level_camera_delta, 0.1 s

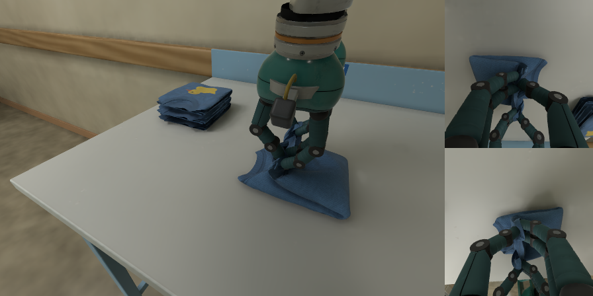R 138 181 327, -1 100 -8, 88 -2 -48, 0, tips 0 -6 142, 12 7 145, -12 7 145. L 91 180 239, 7 99 14, -88 0 48, 0, tips 0 7 143, 12 -8 145, -12 -6 145. Base. Head 14 35. Camera 1054, 0 58 81, 100 0 0

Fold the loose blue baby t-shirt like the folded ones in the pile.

R492515505501500500500t500514493i500487494m500487494 L493515504500500500500t500485492i500514494m500512495 B500500500
